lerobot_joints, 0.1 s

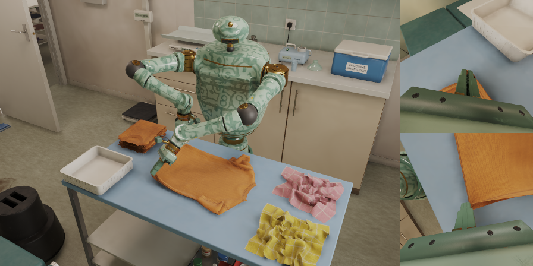R joints 107 31 -118 128 -122 78 -15, 352 -111 56, 0 2 -100, 100 1 0, 0. L joints 89 0 -106 65 -147 46 31, 647 -103 56, 63 -37 -68, -67 -70 -23, 3. Torso joints 295. Base. Camera 1613 669 1001, -75 -41 -52, -48 88 -2
{"right_j1.pos": 107.5, "right_j2.pos": 30.9, "right_j3.pos": -117.9, "right_j4.pos": 128.2, "right_j5.pos": -121.6, "right_j6.pos": 78.2, "right_j7.pos": -15.0, "right_grip.pos": 0, "left_j1.pos": 88.8, "left_j2.pos": 0.1, "left_j3.pos": -105.5, "left_j4.pos": 65.0, "left_j5.pos": -147.4, "left_j6.pos": 45.6, "left_j7.pos": 31.4, "left_grip.pos": 2, "t1.pos": 294.5, "forward.pos": 0.0, "left.pos": 0.0, "turn_left.pos": 0.0}

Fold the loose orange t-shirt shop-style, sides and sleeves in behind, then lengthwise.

{"right_j1.pos": 106.6, "right_j2.pos": 31.7, "right_j3.pos": -119.0, "right_j4.pos": 128.1, "right_j5.pos": -122.9, "right_j6.pos": 77.4, "right_j7.pos": -15.1, "right_grip.pos": 0, "left_j1.pos": 87.8, "left_j2.pos": -1.3, "left_j3.pos": -105.5, "left_j4.pos": 62.5, "left_j5.pos": -147.0, "left_j6.pos": 44.6, "left_j7.pos": 30.9, "left_grip.pos": 3, "t1.pos": 294.5, "forward.pos": 0.0, "left.pos": -0.1, "turn_left.pos": 0.0}
